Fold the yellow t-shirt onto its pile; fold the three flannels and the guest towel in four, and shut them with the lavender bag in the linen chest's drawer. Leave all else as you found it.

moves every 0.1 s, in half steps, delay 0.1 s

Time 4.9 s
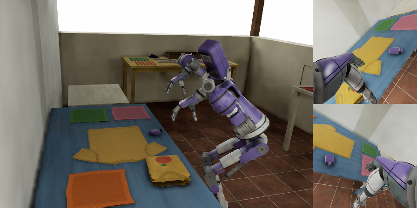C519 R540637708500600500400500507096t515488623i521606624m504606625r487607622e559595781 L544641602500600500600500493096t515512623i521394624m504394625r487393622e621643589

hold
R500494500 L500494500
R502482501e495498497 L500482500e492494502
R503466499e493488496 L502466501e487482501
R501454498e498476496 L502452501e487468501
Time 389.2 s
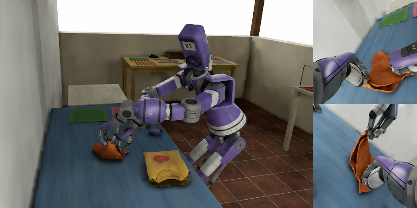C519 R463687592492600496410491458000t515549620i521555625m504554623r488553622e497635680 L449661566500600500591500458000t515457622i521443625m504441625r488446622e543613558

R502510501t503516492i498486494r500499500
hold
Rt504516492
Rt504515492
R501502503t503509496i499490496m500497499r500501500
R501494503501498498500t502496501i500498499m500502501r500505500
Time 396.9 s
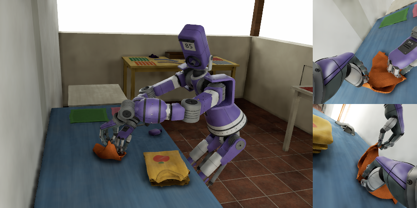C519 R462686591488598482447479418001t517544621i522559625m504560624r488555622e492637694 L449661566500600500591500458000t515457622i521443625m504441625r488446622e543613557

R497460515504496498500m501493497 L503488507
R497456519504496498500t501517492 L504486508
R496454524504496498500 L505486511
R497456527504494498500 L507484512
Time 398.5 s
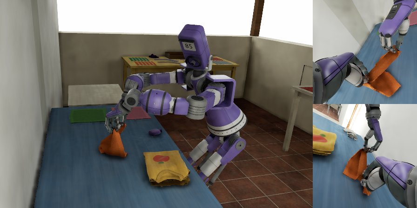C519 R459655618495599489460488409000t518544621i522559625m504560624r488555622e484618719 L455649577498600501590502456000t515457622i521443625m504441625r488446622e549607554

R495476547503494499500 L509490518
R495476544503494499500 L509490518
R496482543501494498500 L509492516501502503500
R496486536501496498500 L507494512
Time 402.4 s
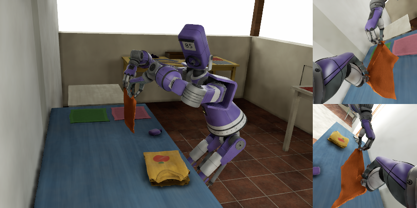C519 R464621682481598490482487402000t518544621i522560625m504560625r488555622e508606772 L475621637477597502582521447000t516457622i521443625m504442625r488447622e543593559

R511500527500496500500 L514500529496500502500
R506500513500498500500 L507500514e494486508
hold
L500500500
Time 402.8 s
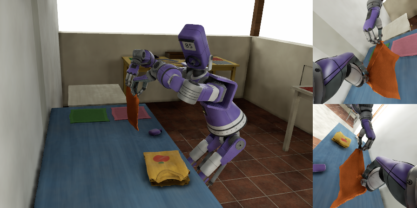C519 R466621687481598490484486402000t518544621i522560625m504560625r488555622e510606775 L478621642475597500582521447000t516457622i521443625m504442625r488447622e542591561

hold
hold
hold
hold
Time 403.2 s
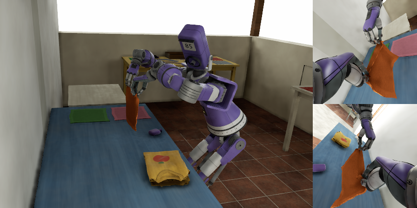C519 R466621687481598490484487402000t518544621i522560625m504560625r488555622e510606775 L478621642475597500582521447000t516457622i521443625m504442625r488447622e542590561

hold
hold
hold
hold
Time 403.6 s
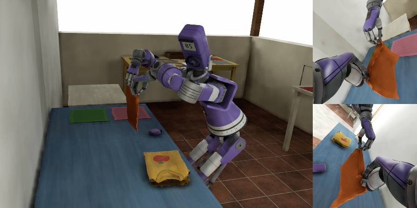C519 R466621687481598490484487402000t518544621i522560625m504560625r488555622e510606775 L478621642475597500582521447000t516457622i521443625m504442625r488447622e542590561

hold
hold
hold
hold
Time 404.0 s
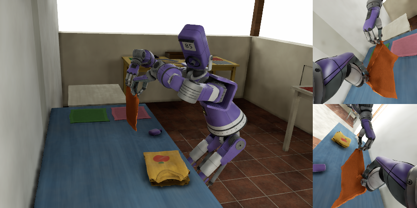C519 R466621687481598490484487402000t518544621i522560625m504560625r488555622e510606775 L478621642475597500582521447000t516457622i521443625m504442625r488447622e542590561

hold
hold
hold
R499502502
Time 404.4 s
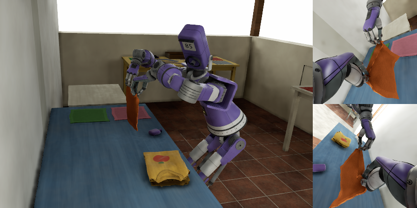C519 R466621687481598490484487402000t518544621i522560625m504560625r488555622e510606775 L478621642475597500582521447000t516457622i521443625m504442625r488447622e542590561

R496508499 L496506499
R491514499502500501500 L489514498498500499500
R483522496 L483524496
R477530494 L479530496498500499500
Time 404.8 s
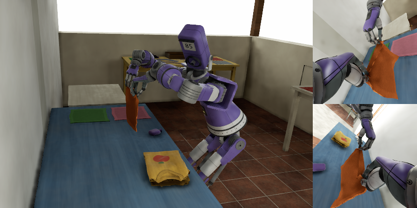C519 R465623687480598490484487402000t518544621i522560625m504560625r488555622e510607774 L476623641476597499582520447000t516457622i521443625m504442625r488447622e541592561

R474536492502498501500 L476534493498500496500
R471538493 L471536493
R471538493501500503500 L469538492498500499500
R468536493 L469538492498500499500
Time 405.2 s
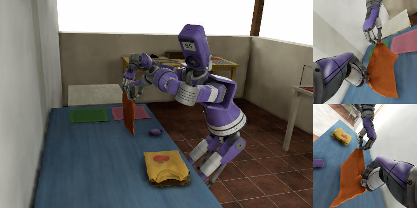C519 R460629686480598491485488402000t518544621i522560625m504560625r488555622e508609773 L472629640477597498582518446000t516457622i521443625m504442625r488447622e539595562

R467536492502500504500 L468536491498500499500
R465536491 L465534491498500499500
R466536490 L465534491497500498500
R465532491501502503500e485504483 L465532491
